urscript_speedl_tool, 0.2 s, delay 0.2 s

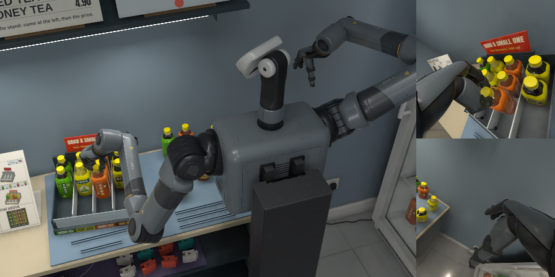R 314 979 1448, 0 100 0, -28 0 96, 96, tips 17 -13 122, 29 106 123, 6 107 125, -18 107 121. L -448 1264 1289, -1 100 1, 86 1 -50, 19, tips 17 -30 122, 25 -66 124, 6 -65 124, -14 -43 57. Camera 1476, -2 66 75, 100 3 0

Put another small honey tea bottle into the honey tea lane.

speedl(in_tool([0.000, 0.000, 0.000, 0.00, 0.00, 0.00]), a=5) # right
rq_move(0) # right
set_thumb([0.000, 0.000, 0.000]) # right
set_index([0.000, 0.000, 0.000]) # right
set_middle([0.000, 0.000, 0.000]) # right
set_ring([0.000, 0.000, 0.000]) # right
speedl(in_tool([0.008, -0.006, 0.064, 0.00, 0.00, 0.00]), a=5) # left
rq_move(245) # left
set_thumb([0.000, 0.000, 0.000]) # left
set_index([0.000, 0.000, 0.000]) # left
set_middle([0.000, 0.000, 0.000]) # left
set_ring([0.000, 0.000, 0.000]) # left
